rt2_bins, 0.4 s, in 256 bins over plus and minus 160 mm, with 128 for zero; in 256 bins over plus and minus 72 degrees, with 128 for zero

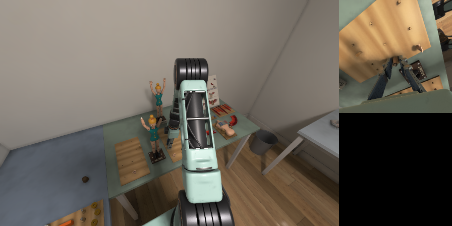R 479 -115 32, 3 15 -99, -97 26 1, 25. Base. Camera -2 100 766, 70 -32 -64, -41 -91 0

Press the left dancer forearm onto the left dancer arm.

0 128 128 128 128 128 128 255 128 128 128
